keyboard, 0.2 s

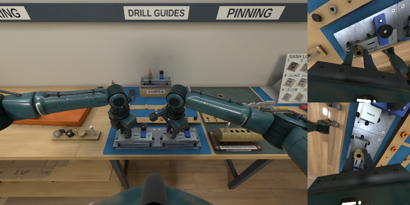R 78 472 333, 0 100 0, -51 0 86, 28. L -122 471 332, 0 100 0, 81 0 -58, 28. Base. Head 0 41. Camera 547, 0 66 75, 100 0 0

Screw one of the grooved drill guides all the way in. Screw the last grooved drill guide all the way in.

R> e1 x10 L> e1 x10
